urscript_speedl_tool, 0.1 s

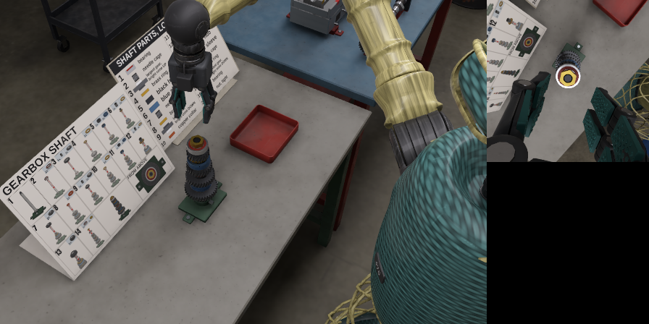R -109 859 866, -1 100 -1, 97 1 -24, 54. Base. Camera 1223, 0 77 64, 100 0 0

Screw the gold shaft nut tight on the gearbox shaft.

speedl(in_tool([-0.003, 0.001, -0.014, 0.00, 0.00, 0.00]), a=5)
rq_move(132)
set_base([0.000, 0.000, 0.00])
